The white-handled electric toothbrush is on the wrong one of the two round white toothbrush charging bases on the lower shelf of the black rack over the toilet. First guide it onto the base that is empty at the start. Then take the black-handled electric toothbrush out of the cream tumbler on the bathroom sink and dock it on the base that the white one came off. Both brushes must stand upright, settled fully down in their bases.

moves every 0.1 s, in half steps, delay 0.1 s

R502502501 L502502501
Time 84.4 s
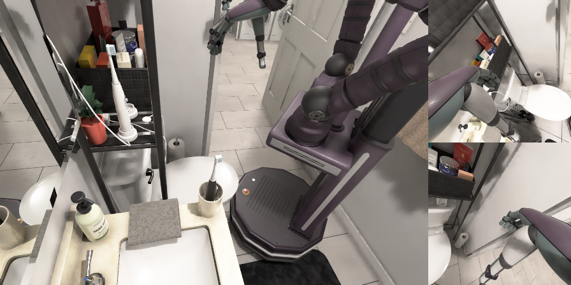C544 R526559499500600500415500553114t515476637i521609641m504609641r487610636l472611618e640513507 L519563396500600500585500447114t515524637i521391641m504391641r487390636l472389618e628528368

hold
Li501500500r500512501l500503502
Li502500500m501500500r501549491l498528508
Li502500500m502500500r502570464l501567494
Lr503557438l505574459
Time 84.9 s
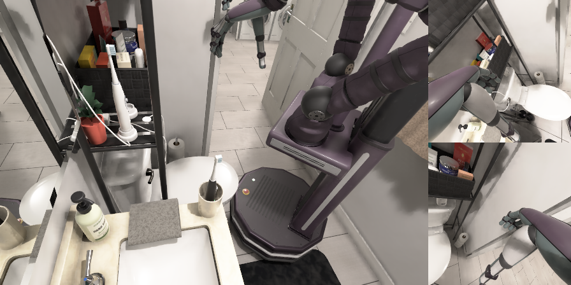C544 R526559499500600500415500553114t515476637i521609641m504609641r487610636l472611618e640513507 L519563397500600500585500447114t515525637i523391641m505391641r489443623l471426625e628528368

Li501500500r502526453l506541441
Ll504510458
Lr501500492l502499484
Lt500499500i500501500m500501500r500499494l501499494
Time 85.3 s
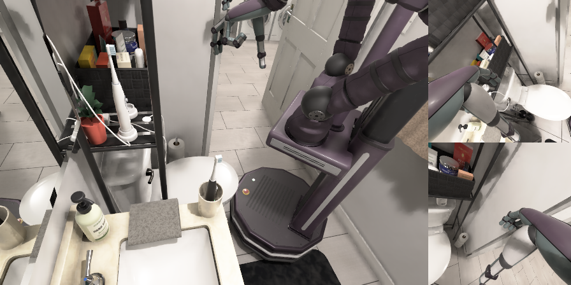C544 R526559499500600500415500553114t515476637i521609641m504609641r487610636l472611618e640513507 L519563397500600500585500447114t515525637i524391641m506391641r491469575l477470567e628528368

L496502502495500501500t500489502i500512500m500512500
L490504506485498503500t500486502
L478508515470498508500t500485502i500511500m500512500l500500499
L468512521456496512500i500512500m500512500
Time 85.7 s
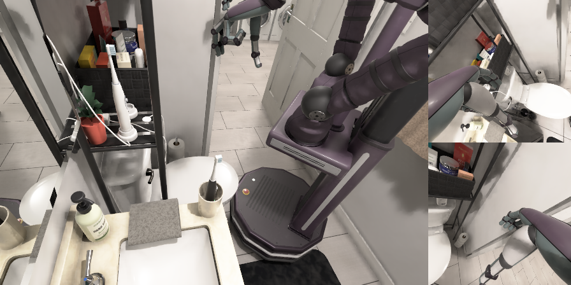C544 R526559499500600500415500553114t515476637i521609641m504609641r487610636l472611618e640513507 L517564397499600493585497448094t515512639i524403641m506403641r491468571l478468563e627527370

L456516528445498519500i500512500m500512500
L448520530438498524500i500512500m500512500
L443524532435500530500t500495498i500512500m500512500
L437526531434502536500t500491499i500505500m500505500
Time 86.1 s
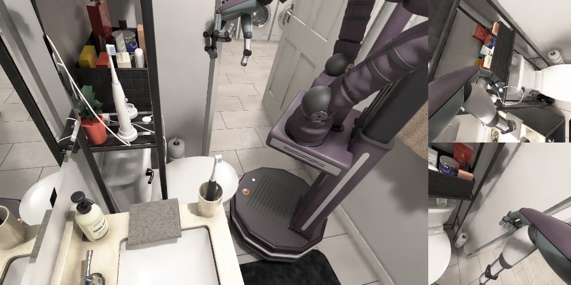C544 R526559499500600500415500553114t515476637i521609641m504609641r487610636l472611618e640513507 L509566400487591461587491451071t515505640i524420641m506419641r491468571l478468563e625521380

L429528528436506540500t500490500i500505500m500505500
L420530528437510542500t500496500i500502500m500501500
L420532523448512539500t500491500i499508498m500508498r500500498l500500499
L427530518461514533500t500497500i500501500m500501500r501500500l500500501
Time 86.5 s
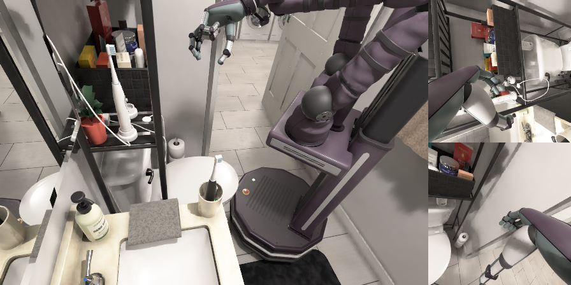C544 R526559499500600500415500553114t515476637i521609641m504609641r487610636l472611618e640513507 L495568403467566432587493452055t515495640i523426640m506425640r491468570l478468562e622517396

L434526511471516527500t500498500i501500500m500501500l500500501e479488594
L440526505475516523500t499500500i501497501m500497501r500500501e470490568
L436526496479516520500t500499500e448486510
L429526487481518521500l500500499e423484454
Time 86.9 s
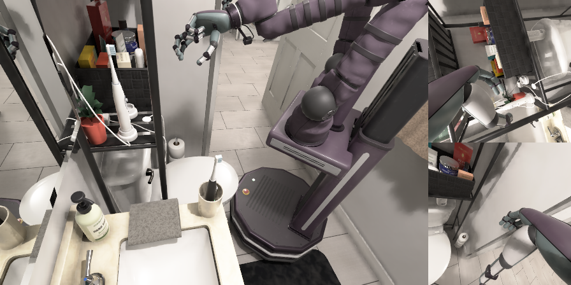C544 R526559499500600500415500553114t515476637i521609641m504609641r487610636l472611618e640513507 L483571404454549426584497446052t515492640i524425641m506425640r491468570l478468563e616514407

L432520477485518519500
L444514473487514515500
L464508479491510508500e455500449
L482504487
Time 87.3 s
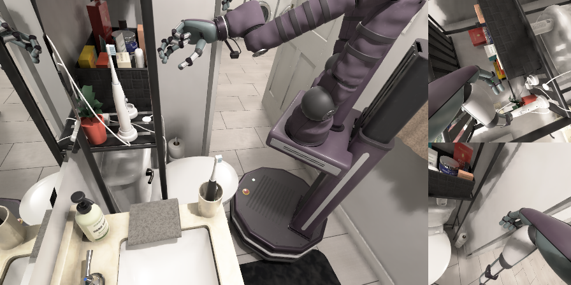C544 R526559499500600500415500553114t515476637i521609641m504609641r487610636l472611618e640513507 L473573400444539427579500439052t515492640i524425641m506424641r491468570l478468562e605513397

hold
L499502497499500502500
hold
L501502498
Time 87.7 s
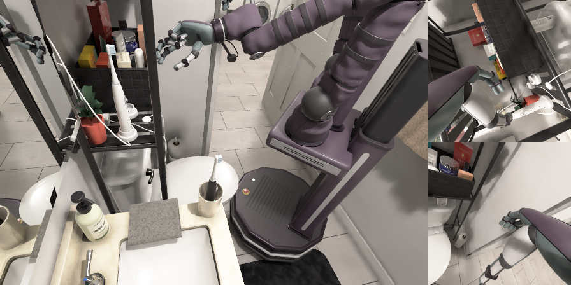C544 R526559499500600500415500553114t515476637i521609641m504609641r487610636l472611618e640513507 L471573400443537427579500438052t515492640i524425641m506424641r491468570l478468562e603513395

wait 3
L503500499
hold
L504502498
hold
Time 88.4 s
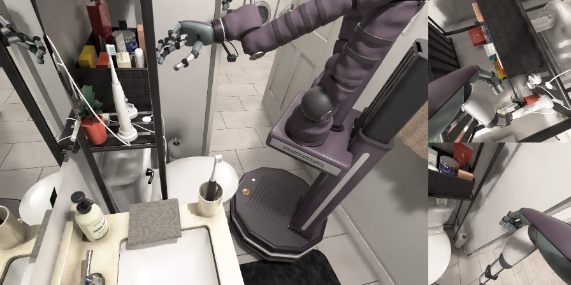C544 R526559499500600500415500553114t515476637i521609641m504609641r487610636l472611618e640513507 L472573400443537427579500439052t515492640i524425641m506424641r491468570l478468562e603513395

L503502499
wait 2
L490504485t500495500i500506500m500505500
L478508469
L458514444i500505500m500505500
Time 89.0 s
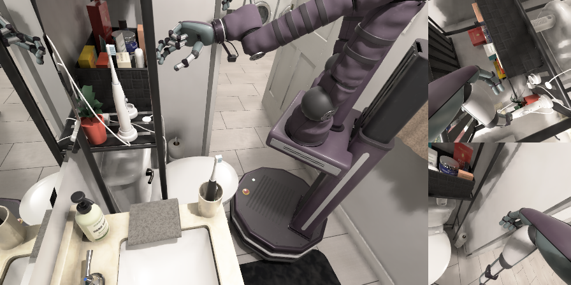C544 R526559499500600500415500553114t515476637i521609641m504609641r487610636l472611618e640513507 L471574398443537427579500439047t515489640i524428641m506427641r491468570l478468562e602513394

L443518426m500503500
L431520410
L429520407t500499500
L434516410i499502500m500501500
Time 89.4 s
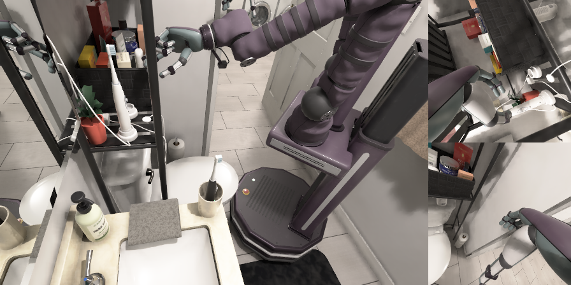C544 R526559499500600500415500553114t515476637i521609641m504609641r487610636l472611618e640513507 L461576387443538427579500439041t515487640i524431641m506431641r491468570l478468562e592514388

L441512418t500494499i499504499m500504499r500500498l500500499
L450508430t500499500i499500500m501500500r500500499l500500501
L458504441i500498500l500500501
L467502453r500500501e472510472
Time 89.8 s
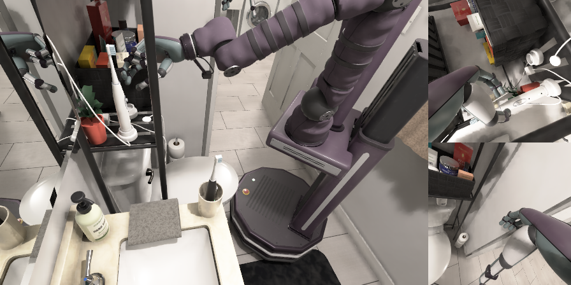C544 R526559499500600500415500553114t515476637i521609641m504609641r487610636l472611618e640513507 L451578374443538427579500439036t515484640i523433640m506433640r491468569l478468563e584515384

L476502466m500499500e479510472
L486502480e487508479
hold
hold
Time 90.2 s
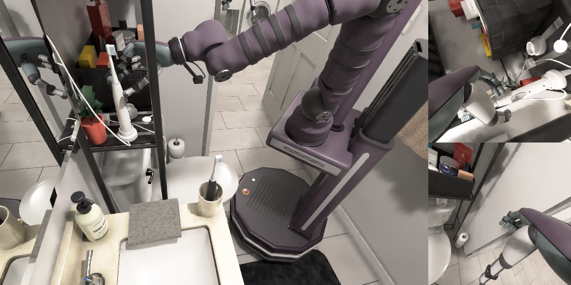C544 R526559499500600500415500553114t515476637i521609641m504609641r487610636l472611618e640513507 L447578368443538427579500439039t515485640i523431641m507431640r491468570l478468563e581517380

hold
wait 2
Lt501490500i499503501m498504501
Lt501488500i499507498m498507497
Lt501488499i499507498m498507497
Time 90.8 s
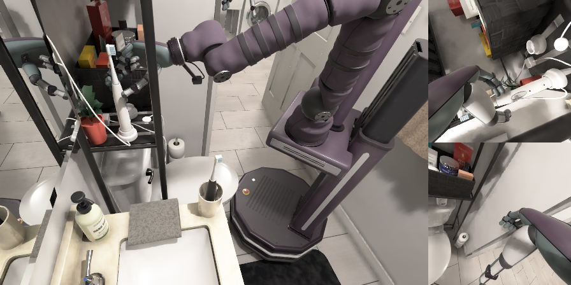C544 R526559499500600500415500553114t515476637i521609641m504609641r487610636l472611618e640513507 L447578368443537427579500439032t516480640i523433641m505433641r491468570l478468563e581517380

Lt501488499i500507498m499507497
Lt502488499i500507498m500507497
Lt502487498m500507497
Lt501487498m500507497
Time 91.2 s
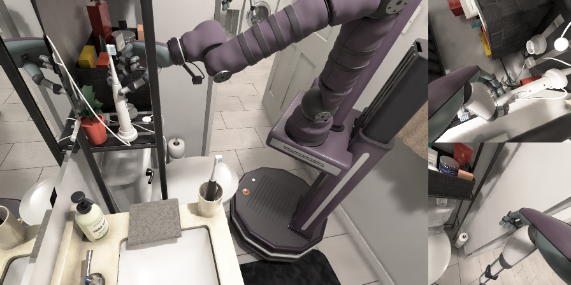C544 R526559499500600500415500553114t515476637i521609641m504609641r487610636l472611618e640513507 L447578368443537427579500439017t516471640i523438639m504440637r491468570l478468563e581517380

hold
Lm500506497
Lt501486497i499506498
Lt501485497
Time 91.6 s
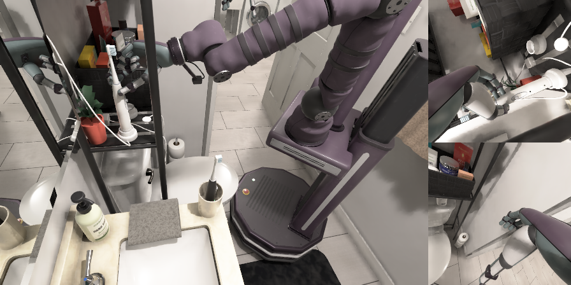C544 R526559499500600500415500553114t515476637i521609641m504609641r487610636l472611618e640513507 L447578368443537427579500439016t516471641i523439639m504441637r491468570l478468563e581517380

hold
hold
hold
L502494501
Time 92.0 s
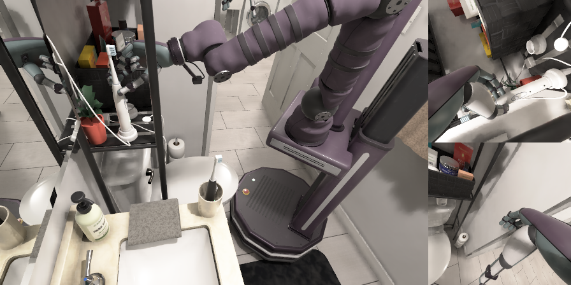C544 R526559499500600500415500553114t515476637i521609641m504609641r487610636l472611618e640513507 L447578368443538427579500439016t515471642i523439639m504441637r491468570l478468563e581517380

L502484501
L501472503
L499464506500498500500
L494466522500494500500
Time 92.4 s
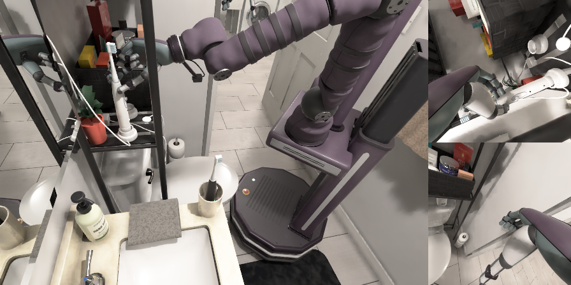C544 R526559499500600500415500553114t515476637i521609641m504609641r487610636l472611618e640513507 L447575368443538427579499439016t516471642i523439639m504441637r491468570l478468563e583517380

L488474541501488498500
L484486560500484496500
L483494571499480493500
L480502579499478493500
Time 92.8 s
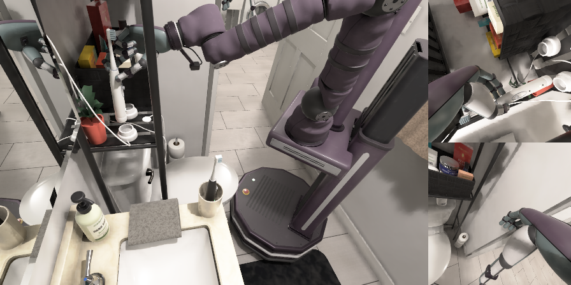C544 R526559499500600500415500553114t515476637i521609641m504609641r487610636l472611618e640513507 L445571375449539423583499444016t516471642i523438639m504441636r491468570l478468563e578517382

L481504581499478493500
L482508575499480493500
L486510566499482495500
L489510551500486496500
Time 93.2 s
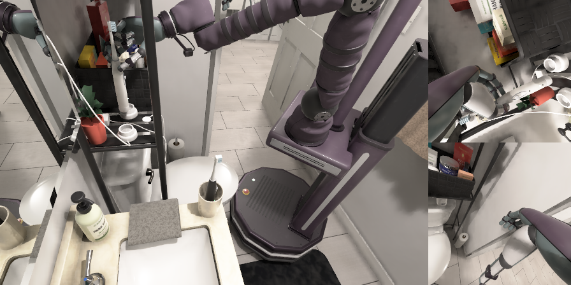C544 R526559499500600500415500553114t515476637i521609641m504609641r487610636l472611618e640513507 L442572387460541418589495454016t516471642i523438639m504442636r491468570l478468563e567519385

L493510537
L497508521
L499504511500498500500
hold
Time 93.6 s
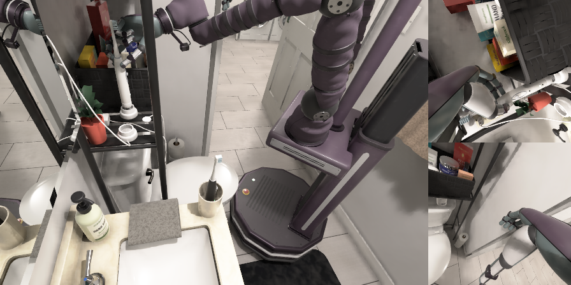C544 R526559499500600500415500553114t515476637i521609641m504609641r487610636l472611618e640513507 L441573393465541416591493459016t516471642i523438639m504442636r491468570l478468563e562520386

L502500501
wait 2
L503502499
L501504498
L501508498
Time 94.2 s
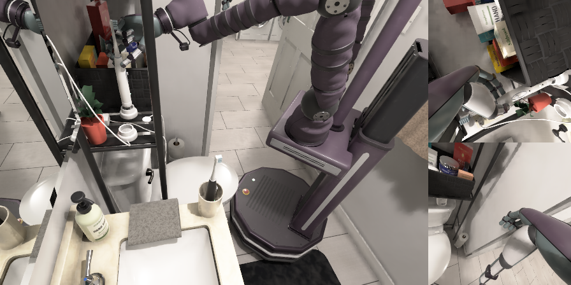C544 R526559499500600500415500553114t515476637i521609641m504609641r487610636l472611618e640513507 L441573393465541416591493459016t516471642i523438639m504442636r491468570l478468563e562520386

L501510498
L503512499
L503514499
L503514499
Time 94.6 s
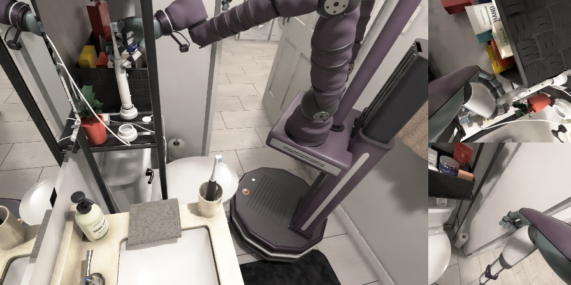C544 R526559499500600500415500553114t515476637i521609641m504609641r487610636l472611618e640513507 L440575393465541416591493459016t516471642i523438639m504442636r491468570l478468563e562521386

L503514499
L503514499
L503514499
L503512499
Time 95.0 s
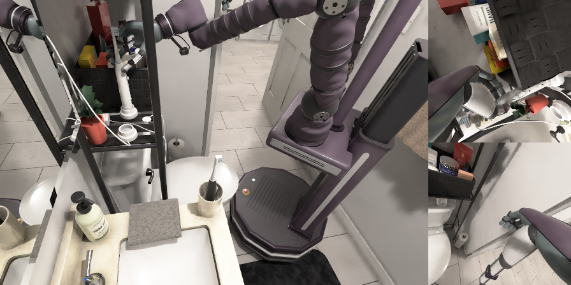C544 R526559499500600500415500553114t515476637i521609641m504609641r487610636l472611618e640513507 L440577393465541416591493459016t516471642i523438639m504442636r491468570l478468563e561521386

hold
hold
L503500499
hold
hold
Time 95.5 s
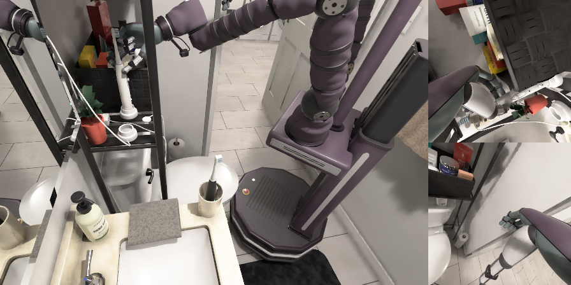C544 R526559499500600500415500553114t515476637i521609641m504609641r487610636l472611618e640513507 L441578393465541416591494459016t516471642i523438639m504442636r491468570l478468563e561521386

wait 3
Lt500493497m500505498
L500502500t500497499i500503499m500502499
Lt500500501i500499500m500499500
Lt500501500i500497500m500497500
Lt500503499i500495500m500495500
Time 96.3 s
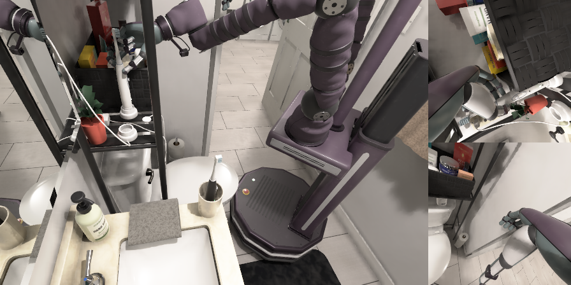C544 R526559499500600500415500553114t515476637i521609641m504609641r487610636l472611618e640513507 L440578393465541416591494459019t516473642i523438639m503441636r491468570l478468563e561521386

Lt500517498i500487501m500486502
Lt500514498i501489501m501488503
L503500499t499508499i501496501m502494503
Lt499500499i501504501m502502502
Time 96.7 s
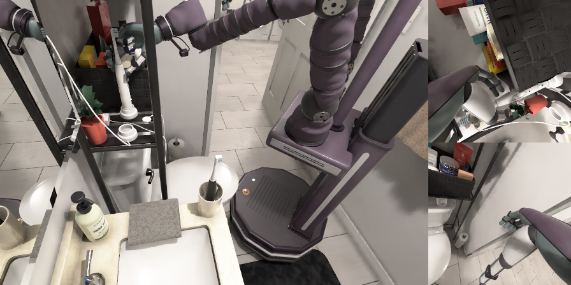C544 R526559499500600500415500553114t515476637i521609641m504609641r487610636l472611618e640513507 L440578393465541416591493459045t516487640i523425640m504428639r491468570l478468563e561521386

L506500506t499498500i500506501m502504501
L512498516
L521494528500506500500t500499500
L534488538502512501500
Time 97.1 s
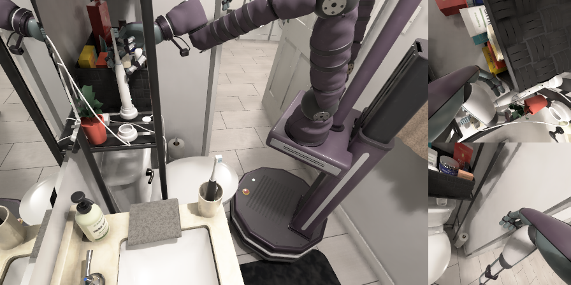C544 R526559499500600500415500553114t515476637i521609641m504609641r487610636l472611618e640513507 L441578395465541416591493459039t515485640i524431641m506431640r491468570l478468563e561521386

L546480536503522499500
L559476526503532499500
L564476509504538498500
L567480495505542499500
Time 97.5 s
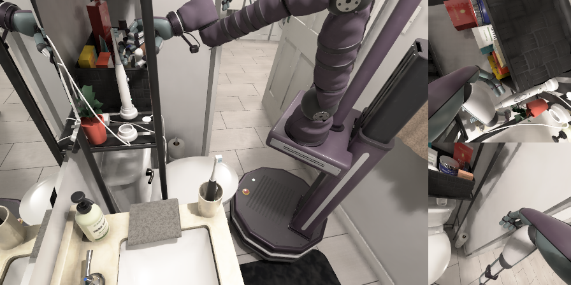C544 R526559499500600500415500553114t515476637i521609641m504609641r487610636l472611618e640513507 L448575400454542422585494447038t515485640i524431641m507431640r491468570l478468563e574517384

L570484482505546499500
L570490473505548499500
L574496466505548496500
L575504462505546496500
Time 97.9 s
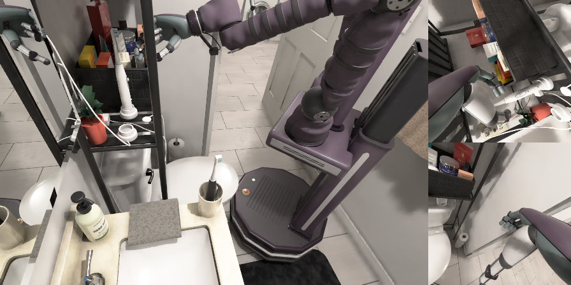C544 R526559499500600500415500553114t515476637i521609641m504609641r487610636l472611618e640513507 L458571399435544437568495427038t515485640i524432641m507431640r491468570l478468563e595516380

L579512455506544494500
L580522449506546494500
L583534444506546494500
L588544439505548496500e591598384
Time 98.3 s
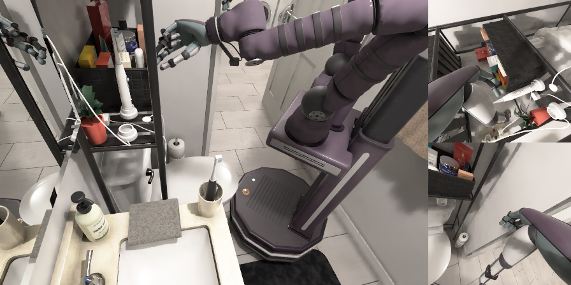C544 R526559499500600500415500553114t515476637i521609641m504609641r487610636l472611618e640513507 L470573393423546457546496412038t515485640i524432641m507431640r491468570l478468563e611526362

L592552435505546496500e597592419
L599558432505546499500e602576459
L602562427504542500500e598550498
L602564422503536502500e587528524
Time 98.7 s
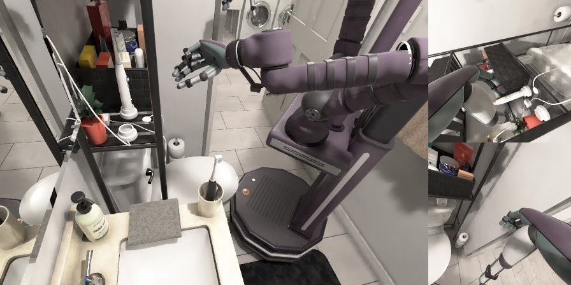C544 R526559499500600500415500553114t515476637i521609641m504609641r487610636l472611618e640513507 L485581383415549480521497402038t515485640i524432641m507431640r491468570l478468563e627540351

L599564419502530504500e573510542
L598568418502524504500e557504542
L596570417502520504500e541492544
L595572418501516503500e526482543
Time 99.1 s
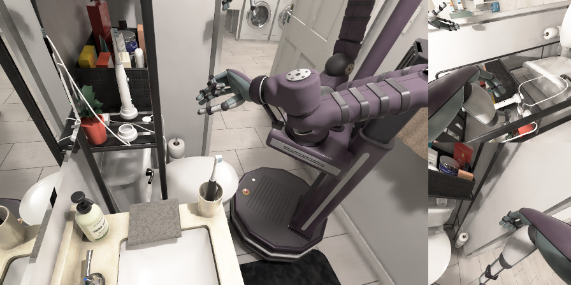C544 R526559499500600500415500553114t515476637i521609641m504609641r487610636l472611618e640513507 L501592371412546496504499400038t515485640i524432641m507431640r491468570l478468563e639542357

L593572417500512504500e509476540
L591574416500508504500e495470534
L592574415500506504500e482468524
L591574414499502506500e471470514
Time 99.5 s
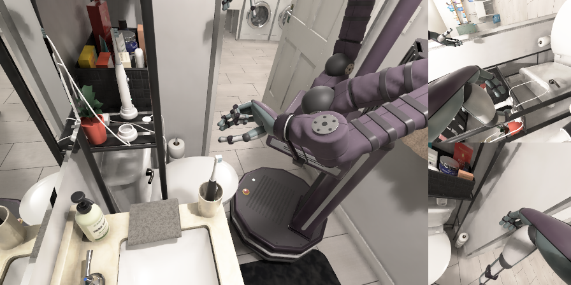C544 R526559499500600500415500553114t515476637i521609641m504609641r487610636l472611618e640513507 L516603358410543503497500400038t515485640i524432641m507431640r491468570l478468563e640538363

L587572416501502507500e462472502
L580566424499500506500e453474494
L568556433500498504500e454480488
L554546446498498503500e471492486
